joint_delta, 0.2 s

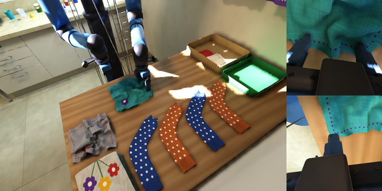R joints -23 -6 109 0 -102 -69, 368 -91 77, 0 0 -100, 100 5 0, 0. L joints -19 5 85 0 -90 -67, 442 89 13, 0 0 -100, -100 -6 0, 94. Torso joints 770. Base. Camera 984 -113 601, -60 21 -77, 42 90 -8

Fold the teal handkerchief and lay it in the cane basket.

L501500500499500499500 B500500500
